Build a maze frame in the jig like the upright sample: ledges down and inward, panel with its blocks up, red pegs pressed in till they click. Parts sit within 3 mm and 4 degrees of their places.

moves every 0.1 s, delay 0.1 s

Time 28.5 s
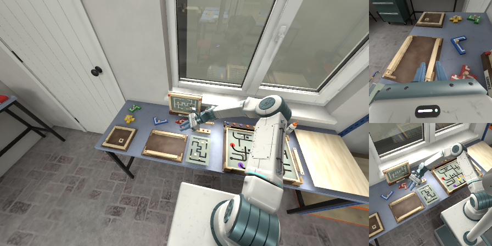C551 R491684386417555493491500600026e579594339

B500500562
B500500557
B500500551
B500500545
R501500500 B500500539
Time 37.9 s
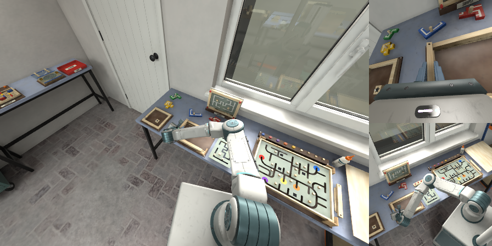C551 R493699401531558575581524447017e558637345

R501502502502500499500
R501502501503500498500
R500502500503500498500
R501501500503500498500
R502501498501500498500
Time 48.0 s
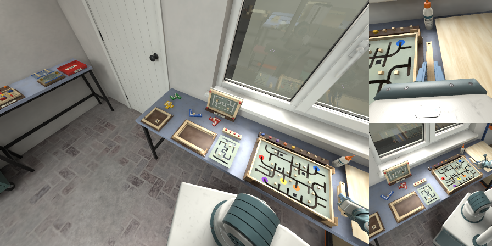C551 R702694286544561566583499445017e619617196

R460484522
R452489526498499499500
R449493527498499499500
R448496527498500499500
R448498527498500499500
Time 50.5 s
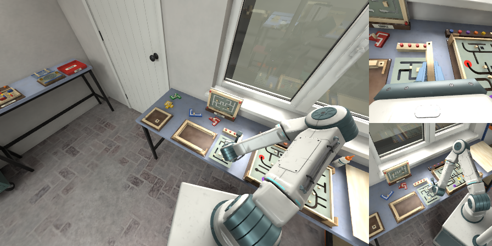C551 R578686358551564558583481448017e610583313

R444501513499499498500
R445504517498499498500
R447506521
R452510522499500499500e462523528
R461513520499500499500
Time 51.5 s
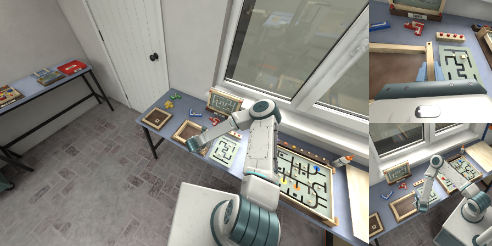C551 R541694371553564556583477449017e579602341

hold
R499505501
R499509501
R499511500
R500508500
R500506501
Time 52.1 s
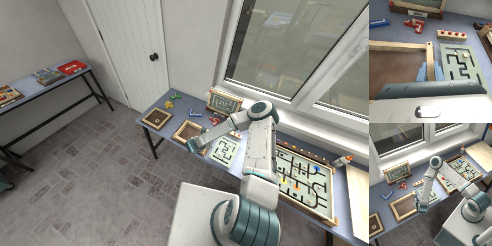C551 R540697372553564556583477449017e578605342

R501503502
R501502502502500499500
R501501501503500498500
R500502501503500498500
R500501501503500499500
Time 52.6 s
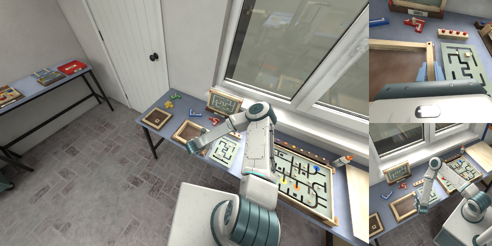C551 R541699372554562558582477448017e577606342

R499501501503500501500
R498501502503499503500
R498501501506499509500
R499501500508500513500
R499503499508500513500
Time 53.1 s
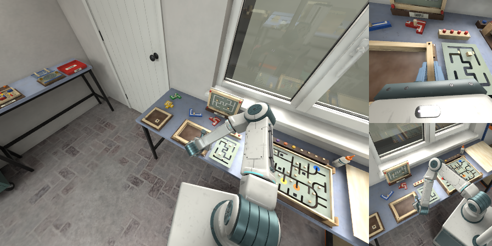C551 R540699372551560561583483447017e578607342

R500504499506500510500
R500505499504500506500
R500504499
hold
hold
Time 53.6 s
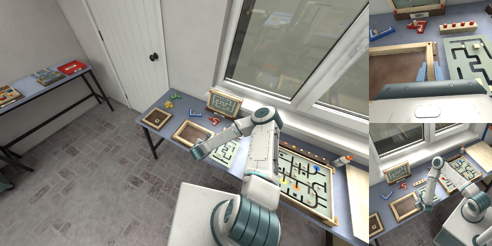C551 R540701372542561567585501447017e583610339

R501501500500500500510
R501501500500500500509
hold
hold
R501498500
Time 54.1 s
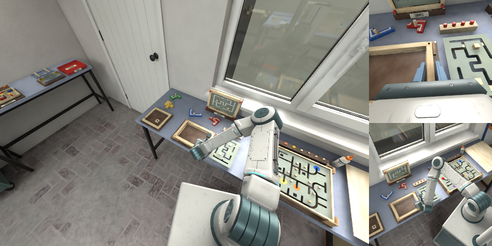C551 R540702372542561567585501447026e584610339

R501491500
R503484499
R511479495
R522479492
R535484487
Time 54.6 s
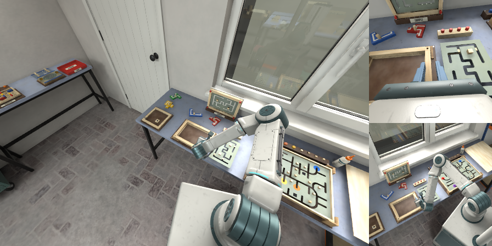C551 R543695371542561567585501447026e586605338

R544491484
R549497481
R548500481
R542502483
R534502487
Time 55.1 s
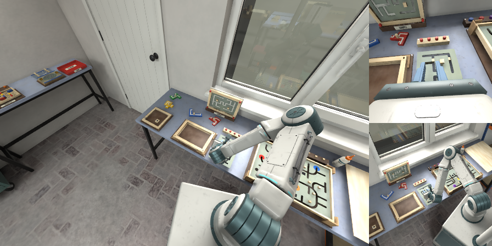C551 R566692362542561567585501447026e602595325

R520501493499500500500
hold
hold
hold
R502506505
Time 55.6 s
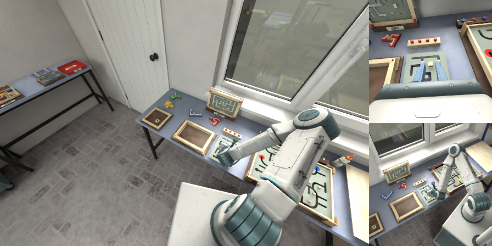C551 R573692360542562567585501447026e608592319

R506512510
R507515512
R507515511
R505513508
R503510506
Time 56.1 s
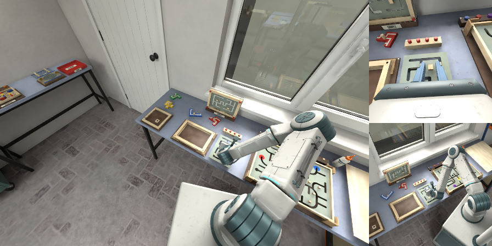C551 R576699365542562567585501447026e609596319

R501505503
R501502500
hold
hold
R500500500501500500474
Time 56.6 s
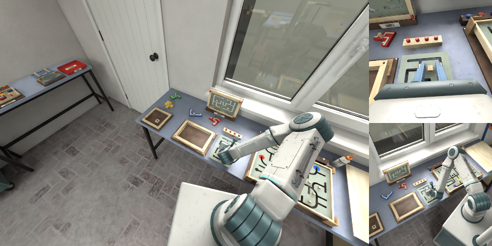C551 R576701366542562567585501447026e609598320

hold
hold
hold
R500499500
R499492500
R498484501500499500500
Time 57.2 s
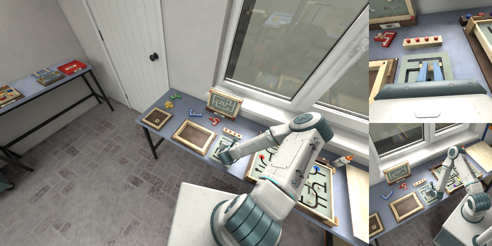C551 R576700365542561567585501447013e609598320

R493479504499496500500
R488479507499492499500
R480484510499487499500
R474490513499484500500
R471494515500482500500
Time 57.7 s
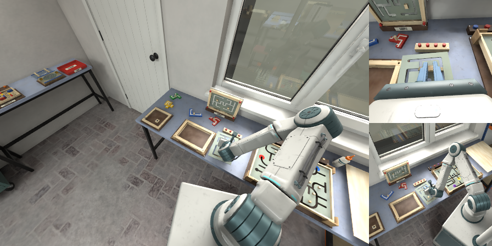C551 R570691369533562572591499459013e607588318

R471497515499481500500
R471498515499480500500
R470499515499480500500
R470499514499480500500
R470499514499481499500
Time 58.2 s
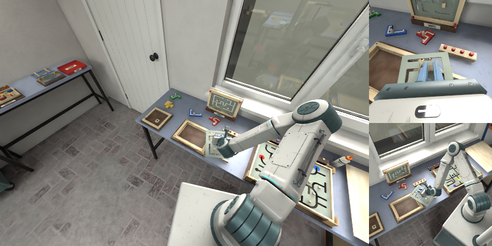C551 R553690377505563578600499495013e603583320

R471499513500481499500
R470499513500481500500
R470499513499480500500
R470499513499480499500
R470499513499481499500
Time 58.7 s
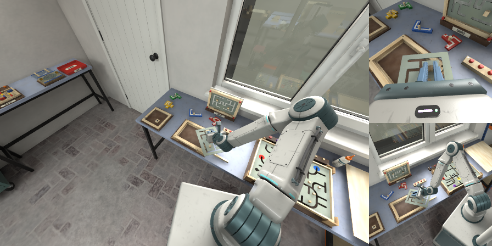C551 R539689383482563575597497526013e600582322

R471499513500481500500
R471499512500481500500
R471499512500481499500
R470499512500481499500
R471499512500480499500
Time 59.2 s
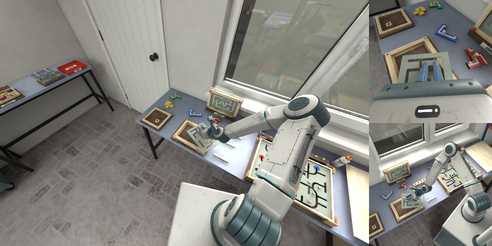C551 R524689390459564565583496556013e598583325

R472500511500480499500
R472502511500481499500
R474506510500483499500
R477509509500485500500
R485511506500490500500
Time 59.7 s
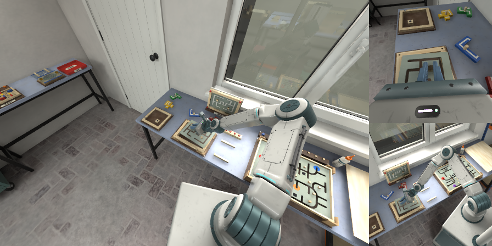C551 R509691396440565547558494581013e595592330

R492511503500494500500
R496507501
R499502500
hold
hold
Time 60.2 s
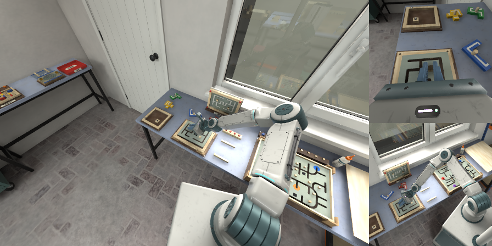C551 R507694397438565544553494584013e595597331

R500503500499499501500
R499507500
R500508500
R499506499
R498503499
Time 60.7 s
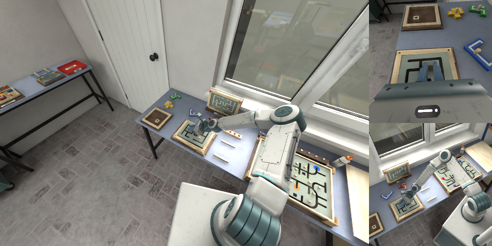C551 R506697396437565542553496585013e596600331

R496503499
R497505500499500502500
R498507500499500503500
R500507500499500504500
R501506500499500505500
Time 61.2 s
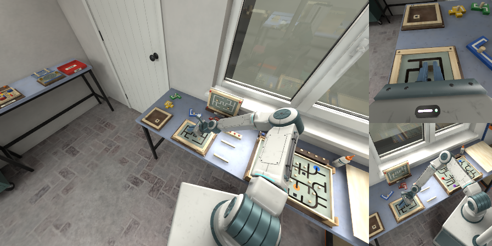C551 R505699396435564542553498585013e596604331

R501505500499500504500
R502503501
R500501500500500501500
R500500500
R501500500
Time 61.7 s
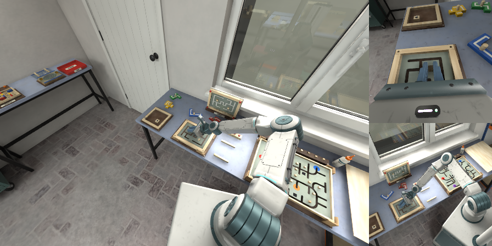C551 R506701396432561541553501585013e601611329

hold
hold
hold
R500500500500500500513
hold
hold
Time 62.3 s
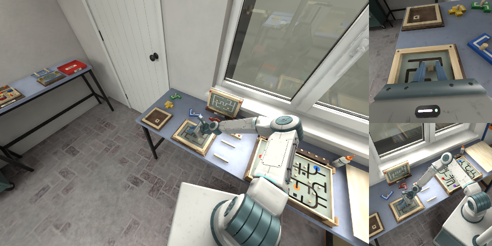C551 R506701397432561541553501585026e601611329

hold
R500496500
R501488500
R508482499500502500500
R517479499500505500500
R530482499501509501500
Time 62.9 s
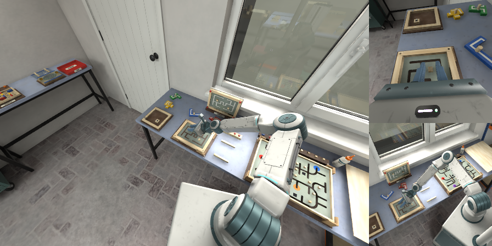C551 R508696396433561543554501584026e601607328

R542487499501513501500
R551494498501515501500e524487475
R554497498501516501500e522489475
R554500498501516501500e523493473
R556500498501517500500e523497472
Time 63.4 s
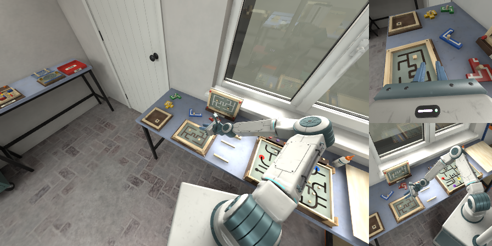C551 R531692396444559558573501569026e612600317

R556500498501517500500e521495472
R556501497501516500500
R555502498501516500500
R555501498501516500500
R550503497501515500500
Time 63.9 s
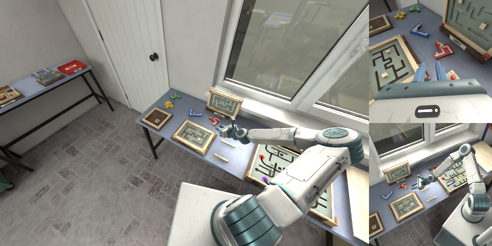C551 R560692395464558573589500545026e622598303

R542504497501513500500
R528504498500509500500
R513502500500504500500
hold
R500500500
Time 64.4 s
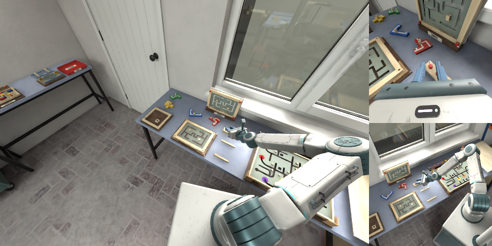C551 R575693394475557578595500530026e627599295

hold
R499502502
R497506505
R496510508
R497512508e497511509
R497512506e498510507
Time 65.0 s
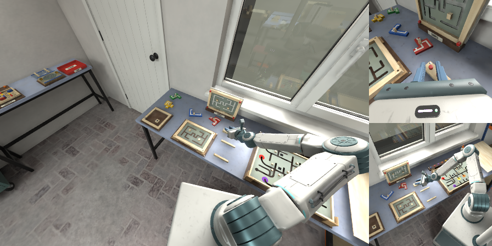C551 R574696396475557578595500530026e626602298

R498510505e498509506
R499506503e498506505
Re500503501
hold
R500500500
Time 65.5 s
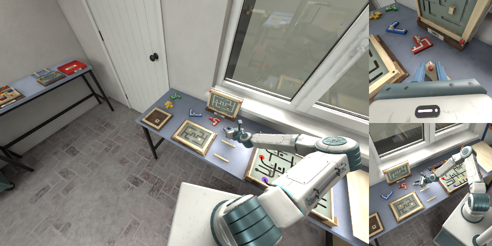C551 R574700398475557578595500530026e626606300

hold
R500500500500500500474
hold
R500500500
hold
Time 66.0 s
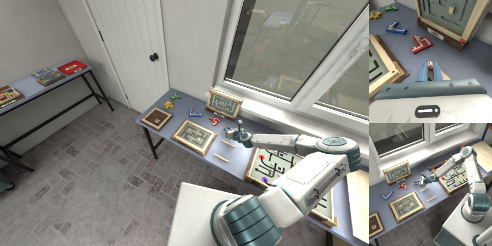C551 R574700398475557578595500530012e626606300

R500498500
R500494500
R500490500
R500485500
R496481502500499500500
R488478504500497500500
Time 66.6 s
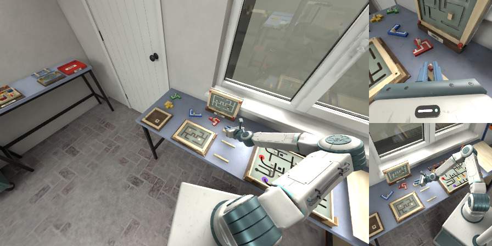C551 R573694398475557578595500530012e625600299

R475480507500495500500e488481513
R462485511500492500500e484486521
R452491514500490500500e480494528
R447496516500489500500e478500531
R445498516500488500500e475502532
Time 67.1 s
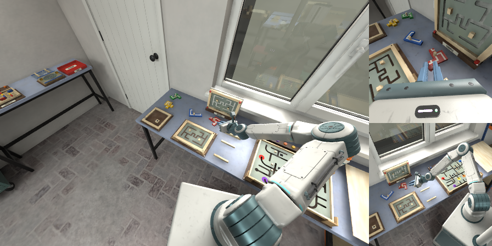C551 R557688403466557575591500542012e619595307

R444499517500488500500
R444500516500488500500
R444500516500488500500
R444500516500488500500
R444500516500489500500
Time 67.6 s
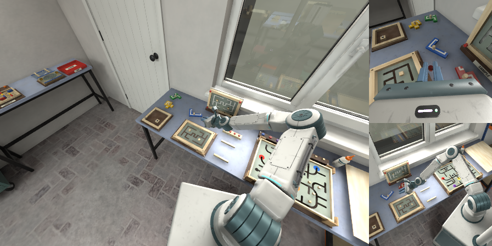C551 R528687411451557566580500560012e606597323

R447503515500489500500
R451507513500490500500
R462511511500492500500
R475513507500495500500
R488510503501497500500
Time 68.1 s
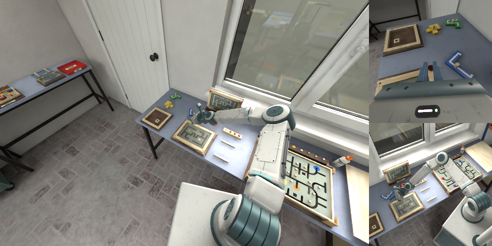C551 R504690418440558556569500573012e591603335

R496505501
hold
hold
hold
R500503500
R499505500499500500500
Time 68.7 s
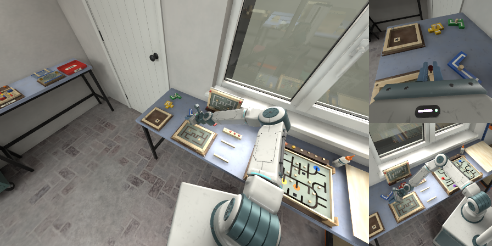C551 R502692418439557556567499574012e589607336

R499508500
R500508500
R500510500
R500510500
R500508500
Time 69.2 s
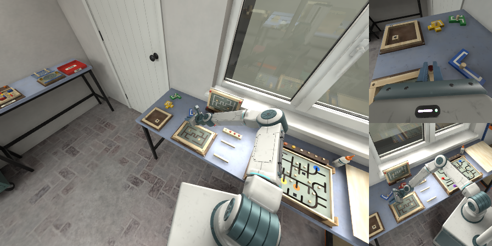C551 R501697419439557555567500574012e589611337

R500505500
hold
hold
R500505500
R500507501499500499500
R500508501
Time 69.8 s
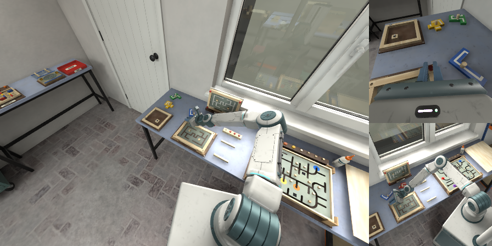C551 R501697419439557555567500574012e589612337

R500508501
R500506501
R500500501
hold
hold
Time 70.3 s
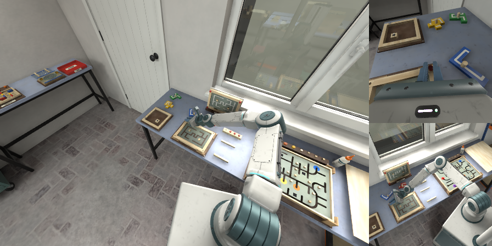C551 R502699419440558555567500574012e588612337

R500500501500500500514
hold
hold
hold
R500498499
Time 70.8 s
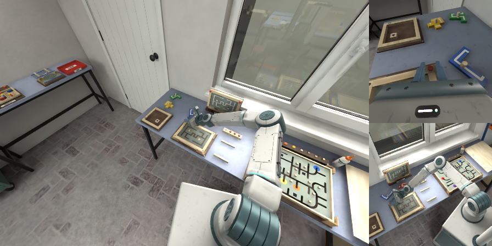C551 R502699419440558555567500574026e588612337

R503493498500501500500
R509487497500503500500
R520484493500506500500
R531485489500510500500e515472488
R541490485500513500500e518472485
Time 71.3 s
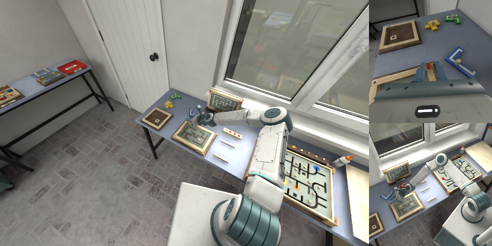C551 R509693416444558559573500568026e592604334

R547494483500515500500e521477482
R551499482500516500500
R552499482500517500500
R552500481500517500500
R552500481500516499500
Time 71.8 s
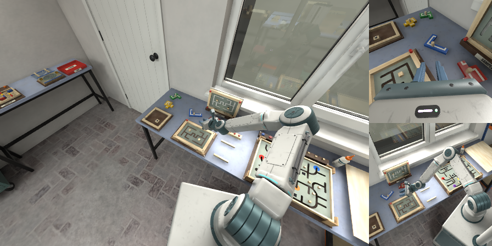C551 R532691408461558572588500548026e601596326

R552501481499516499500e519489479
R552500481500517500500e518490479
R551500480500517500500e518492478
R552501480500516500500e518494477
R552502481500516500500
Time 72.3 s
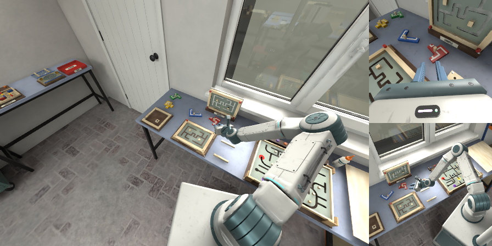C551 R558692398484558580598500520026e612592315

R550503481500516500500
R543504483499514500500
R533504487499511500500
R519503493500506500500
hold
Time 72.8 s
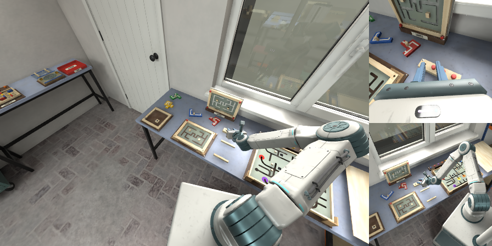C551 R580693390502559581600500497026e620591305

R501500500
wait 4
R499500500
hold
hold
hold
R500504504
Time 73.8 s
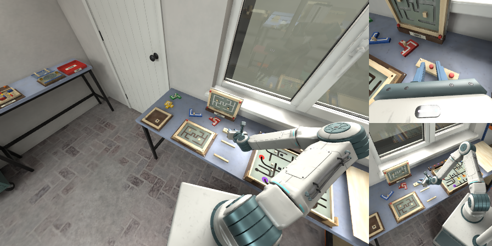C551 R581693390503559581600500496026e620591304

R500509507
R501512508
R501512507
R501511505
R499509504e497506507
